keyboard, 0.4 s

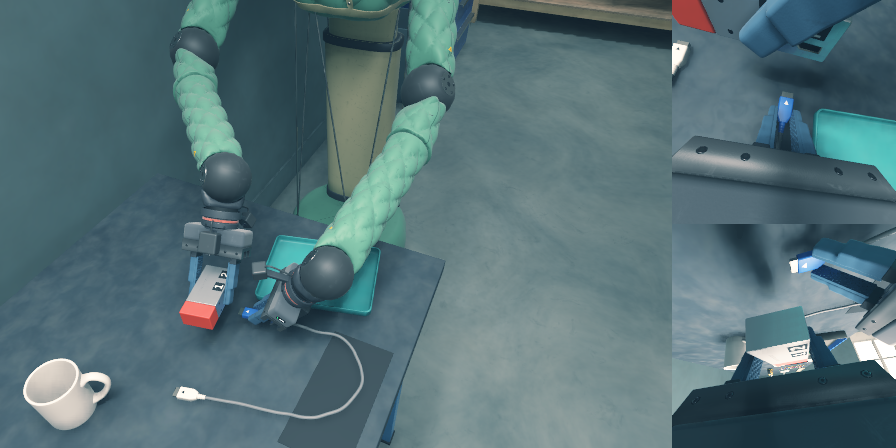R -223 668 529, -15 77 -62, 97 0 -23, 55. L -151 746 546, -65 74 17, 24 -1 97, 19. Camera 784, 0 69 73, 100 0 0

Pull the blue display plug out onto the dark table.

R> x10 L> a2 f18 w1 x19
